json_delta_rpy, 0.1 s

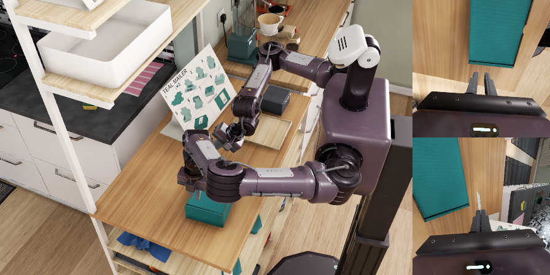R 509 -93 206, 65 -6 -76, 76 -7 65, 0. L 523 115 160, 5 0 -100, -100 7 -5, 14. Base. Camera 176 1000 1374, 22 -68 -70, -96 -27 -5

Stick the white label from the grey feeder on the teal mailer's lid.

{"right": {"position": {"x": -6.6, "y": 23.3, "z": -1.7}, "rotation": {"roll": -0.1, "pitch": 0.5, "yaw": 0.5}}, "left": {"position": {"x": 3.2, "y": -3.6, "z": -0.7}, "rotation": {"roll": 0.0, "pitch": 0.2, "yaw": 0.0}, "grip": 0.08}}
